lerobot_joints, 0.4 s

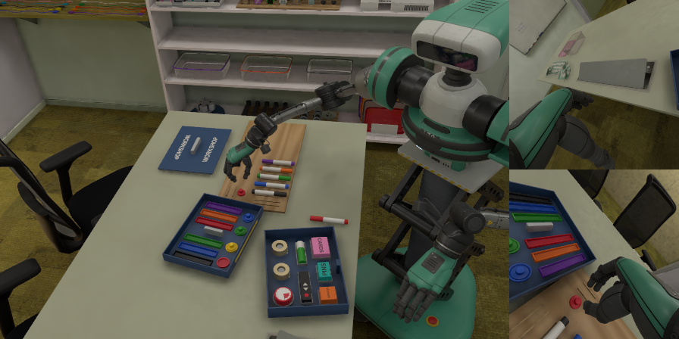R joints 5 55 5 104 32 -71 41, 493 -473 93, 0 0 -100, 87 -49 0, 23, tips 15 28 125, 24 66 125, 7 66 126, -10 40 66, -22 39 60. L joints 71 68 -56 109 61 -72 39, 551 294 246, 1 0 -100, -100 0 -1, 96, tips 15 12 123, 21 -106 124, 4 -106 125, -13 -107 122, -28 -104 102. Torso joints 248. Base. Camera 1216 642 1196, -45 -63 -63, -78 62 -6
{"right_j1.pos": 5.0, "right_j2.pos": 54.7, "right_j3.pos": 4.5, "right_j4.pos": 104.0, "right_j5.pos": 32.4, "right_j6.pos": -70.6, "right_j7.pos": 40.5, "right_grip.pos": 24, "right_thumb_x.pos": 15.1, "right_thumb_y.pos": 28.1, "right_thumb_z.pos": 124.6, "right_index_x.pos": 23.7, "right_index_y.pos": 65.8, "right_index_z.pos": 125.3, "right_middle_x.pos": 6.8, "right_middle_y.pos": 65.9, "right_middle_z.pos": 125.7, "right_ring_x.pos": -10.0, "right_ring_y.pos": 40.0, "right_ring_z.pos": 66.0, "right_little_x.pos": -21.6, "right_little_y.pos": 38.8, "right_little_z.pos": 59.9, "left_j1.pos": 71.4, "left_j2.pos": 67.7, "left_j3.pos": -56.4, "left_j4.pos": 108.6, "left_j5.pos": 61.2, "left_j6.pos": -72.1, "left_j7.pos": 38.7, "left_grip.pos": 100, "left_thumb_x.pos": 15.1, "left_thumb_y.pos": 12.0, "left_thumb_z.pos": 123.1, "left_index_x.pos": 21.1, "left_index_y.pos": -105.7, "left_index_z.pos": 124.2, "left_middle_x.pos": 4.0, "left_middle_y.pos": -106.2, "left_middle_z.pos": 125.3, "left_ring_x.pos": -12.5, "left_ring_y.pos": -106.9, "left_ring_z.pos": 121.5, "left_little_x.pos": -28.1, "left_little_y.pos": -104.4, "left_little_z.pos": 102.2, "t1.pos": 247.9, "forward.pos": 0.0, "left.pos": 0.0, "turn_left.pos": 0.0}

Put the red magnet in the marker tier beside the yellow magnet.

{"right_j1.pos": 4.7, "right_j2.pos": 54.4, "right_j3.pos": 4.4, "right_j4.pos": 103.4, "right_j5.pos": 32.0, "right_j6.pos": -69.9, "right_j7.pos": 40.4, "right_grip.pos": 24, "right_thumb_x.pos": 15.3, "right_thumb_y.pos": 28.1, "right_thumb_z.pos": 124.6, "right_index_x.pos": 23.7, "right_index_y.pos": 66.0, "right_index_z.pos": 126.1, "right_middle_x.pos": 6.8, "right_middle_y.pos": 66.0, "right_middle_z.pos": 125.6, "right_ring_x.pos": -10.3, "right_ring_y.pos": 40.0, "right_ring_z.pos": 65.5, "right_little_x.pos": -21.5, "right_little_y.pos": 39.5, "right_little_z.pos": 59.7, "left_j1.pos": 71.4, "left_j2.pos": 67.6, "left_j3.pos": -56.4, "left_j4.pos": 108.6, "left_j5.pos": 61.1, "left_j6.pos": -72.1, "left_j7.pos": 38.8, "left_grip.pos": 100, "left_thumb_x.pos": 15.0, "left_thumb_y.pos": 12.0, "left_thumb_z.pos": 123.1, "left_index_x.pos": 21.1, "left_index_y.pos": -105.7, "left_index_z.pos": 124.2, "left_middle_x.pos": 4.0, "left_middle_y.pos": -106.2, "left_middle_z.pos": 125.3, "left_ring_x.pos": -12.5, "left_ring_y.pos": -106.9, "left_ring_z.pos": 121.5, "left_little_x.pos": -28.1, "left_little_y.pos": -104.4, "left_little_z.pos": 102.2, "t1.pos": 247.9, "forward.pos": 0.1, "left.pos": 0.0, "turn_left.pos": 0.0}
